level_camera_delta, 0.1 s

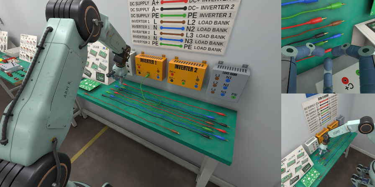R -169 438 774, -23 91 34, -26 -39 88, 16, tips 0 -16 132, 14 8 133, -14 8 133. Camera 519, -4 58 81, 100 6 0

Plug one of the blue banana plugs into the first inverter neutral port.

R491512514497521522499t500500500i501500499m500501500
